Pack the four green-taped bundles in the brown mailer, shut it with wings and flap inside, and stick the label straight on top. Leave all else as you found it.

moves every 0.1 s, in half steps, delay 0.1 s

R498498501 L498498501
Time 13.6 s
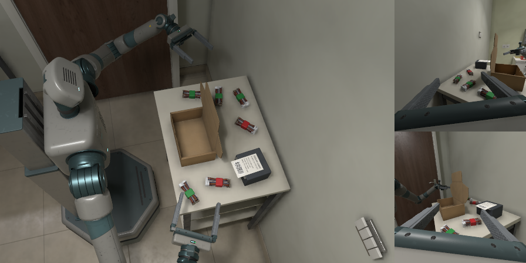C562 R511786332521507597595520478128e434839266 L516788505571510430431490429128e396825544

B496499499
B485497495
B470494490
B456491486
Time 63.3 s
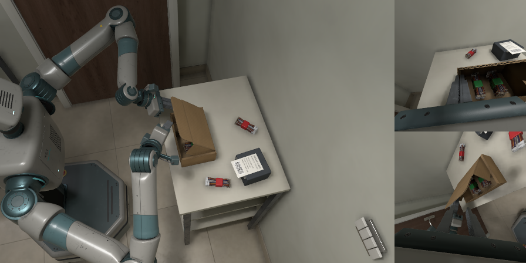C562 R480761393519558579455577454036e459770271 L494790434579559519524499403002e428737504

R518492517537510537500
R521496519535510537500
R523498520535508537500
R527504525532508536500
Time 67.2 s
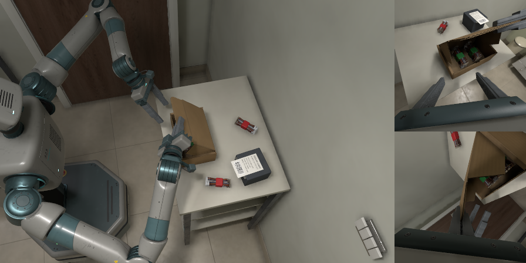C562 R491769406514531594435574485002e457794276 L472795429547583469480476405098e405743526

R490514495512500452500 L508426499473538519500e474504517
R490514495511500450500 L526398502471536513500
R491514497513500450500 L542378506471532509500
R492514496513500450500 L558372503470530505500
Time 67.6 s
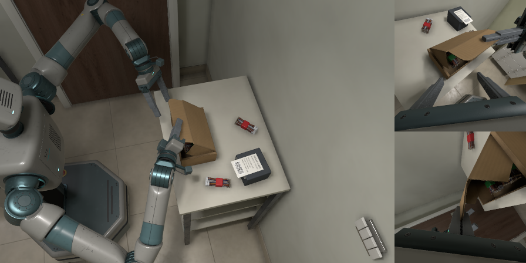C562 R490771405521522595456589490003e452801273 L475781430532580449465460415104e401743528

R492514496513498450500 L574378495470528505500
R493514498513498450500 L591406484468528506500
R493514498513498450500e468546485 L608444470465528509500
R495516497513500450500e468542485 L614492457465528509500
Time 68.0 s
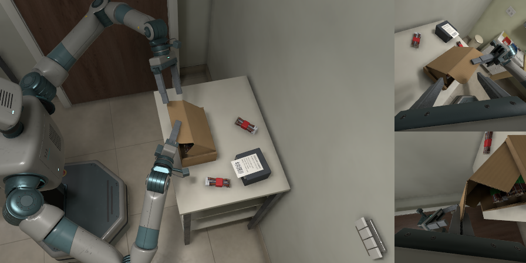C562 R489774405525509596481598495003e447810271 L488765428519571433455446429104e411744522

R495516497513500450500 L614534449466524513500
R497516499513500450500 L606564443470522512500
R497514499513500450500 L599582441475518512500
R498514501513500450500 L589586442476516512500
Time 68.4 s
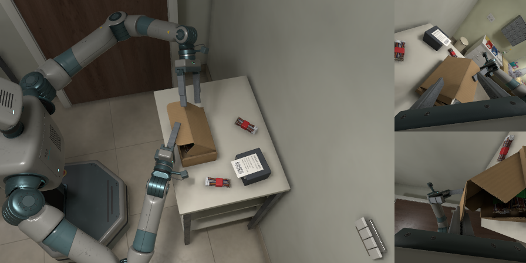C562 R489777405525496597508600502003e443815268 L506772420505559419451431447104e428754509

R500514500512500452500 L578582448480514510500
R502512499511500455500e487518498 L568572455482512510500
R502510499509500462500e483538514 L557562461485510507500
R502506499507502470516e481550525 L540554468489508506500
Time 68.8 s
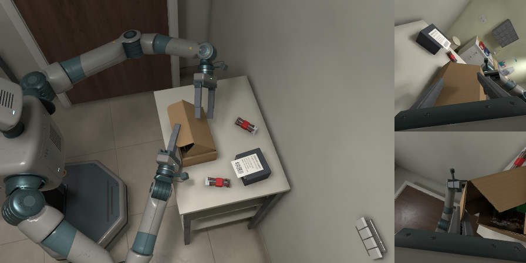C562 R490779405522485596532595508003e441817267 L518784413495550414452423458104e440764493

L520548477493504504500
R498504501501502496511 L499544484
R499510503496500514500e512470486 L484540488498500501500
R499516503493500530505e523442472 L479536492
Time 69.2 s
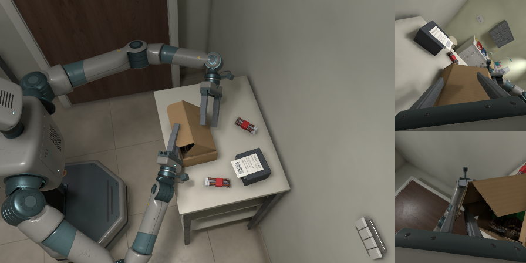C562 R490780405522482596537593509025e439820268 L520791409492547412452421462104e443769488

R497518503489500539500e523442474 L482522495499500498500
R494516502489500545506e513468489 L487512498501500497500
R492516502487500546500e508492504
R492514502488500548503e506504513 L492504496501502497500
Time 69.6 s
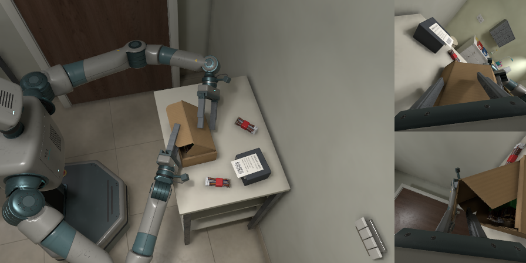C562 R490782405525492597515599504038e442813265 L518794409493547412451422462105e441771491

R493520504488500548500e507506515 L493504498501502497500
R493522504488500548500e509502516 L493504498501502497500
R494524506486500549500e513494515 L493504498501500497500
R494524508486500549505e516488516 L493502498501500497500
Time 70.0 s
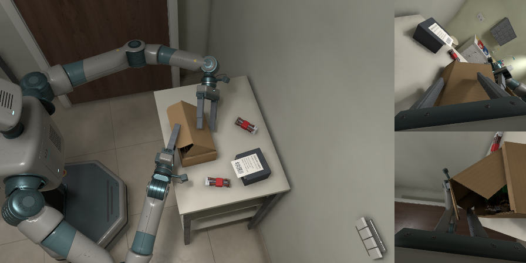C562 R489785405525504597490599499041e442814267 L518795409494548413449423461105e441771492

R495522510486500549500 L493502498501500497500
R493522511486500549500 L493502498501500496500
R494520508484500549500 L492502496501502496500
R492518507484498549500 L492502496500502494500
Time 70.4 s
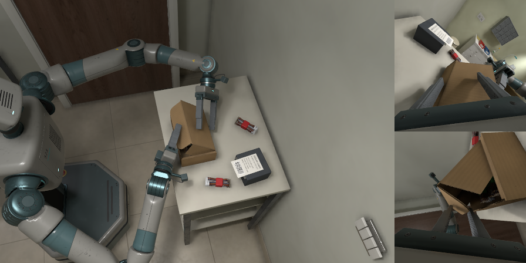C562 R488788406523516596465593493047e445812269 L517795409496549413446425460105e439771493

R492516502486498549500 L491502497502502493500
R489520499487500546497 L491502497503500489500
R484528497488500542500 L488506495505500482500e483498524
R480538496488500535500 L486510496508500472500
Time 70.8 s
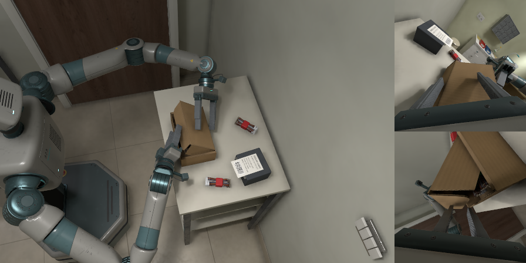C562 R486791406517527595443581487043e448809270 L517795409499550413442429460105e438772496

R480546496491500526500 L484514497509502468500
R482548495495500516497 L484516497510502465500
R484552497497500509500e487518492 L484518497510502465500
R489546497 L486514496509500470500
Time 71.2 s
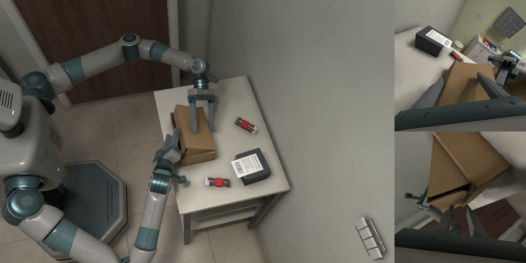C562 R483798405513531594435574485040e446811269 L515797408509553416430443457105e433772502

R493532498 L489510497506500479500
hold
hold
hold
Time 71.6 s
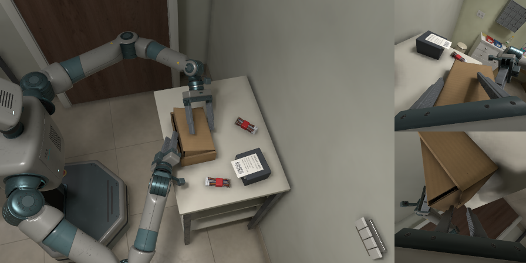C562 R482802405513532594434573484040e445812268 L514799408514554417425451455105e431773505

hold
R486498494
R472496484 L496502499503502501500
R461492464499504496500 L494506502505502494500
R461486443498506492494 L493510504506504486500
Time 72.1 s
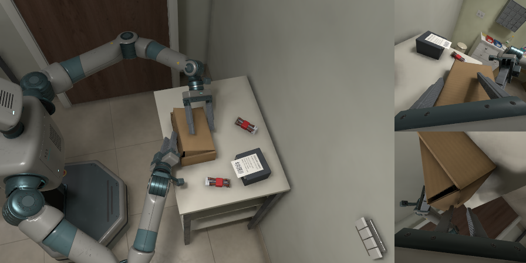C562 R480802404513532594434573484040e443812266 L514799408514554417425451455105e431772505

R482482416496508487500 L493512504507504477500
R508478393493510483492e451458406 L495512504506502473503
R532478376491514480500e443450399 L499512503507502470500
R545476372491514478497e439446400 L500512500507502470505
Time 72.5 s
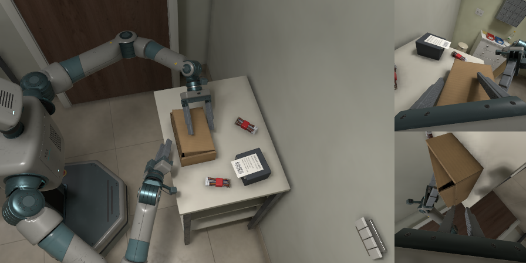C562 R478799391520533592438577485031e436807253 L514800409519554418419461455108e428774508

R562480379491514478500e444452417 L503512501507502470500
R582484396493514477500e458464442 L503514501508502472503
R605494429494514481500e490478480 L503514503506502473500
R625502458495512483500 L503514503506502473500
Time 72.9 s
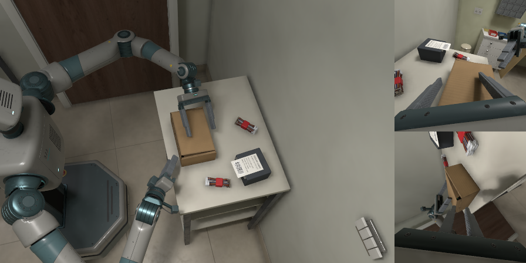C562 R488796372531534589447584486028e428801242 L514802409526554420414475455114e426775510

R636506480496510487500 L503510503504502480500
R641508489494510487500
R641508489494510487500
R640506485493510485500
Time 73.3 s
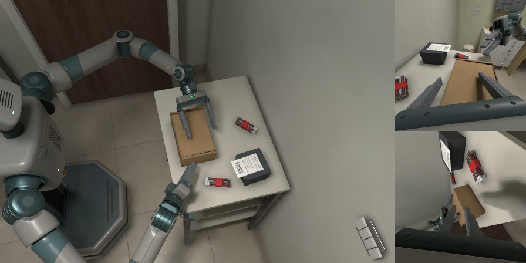C562 R509797368538534586453587487028e434801248 L515803409531552420412484456114e425777511

R641506481495512485500
R636506480495512485500
R616512488
R590516499
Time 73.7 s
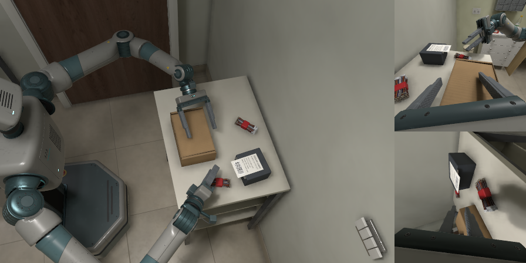C562 R531799365545533583459590486028e441802256 L515803409531552420412484456114e425777511

R556514505 L498504501
hold
L498504501503500497500
hold
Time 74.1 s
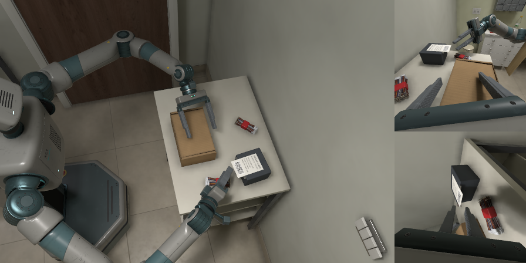C562 R540801365547533582460591486028e444803260 L515803409531552420412484456114e425777512

hold
hold
R514502506
R528504510
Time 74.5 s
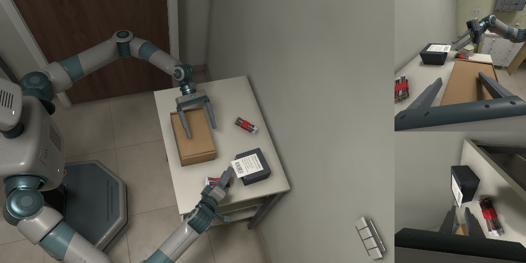C562 R541801365547533582460591486028e444803260 L515803409531552420412485456114e425777512

R540504514
R538502515
R529500512
R517498507
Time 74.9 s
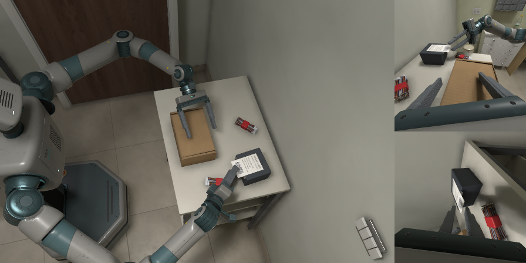C562 R547802367547533582460591486028e448803266 L514803409531552420412485456114e425777512

hold
hold
hold
R498498501499500498472
hold
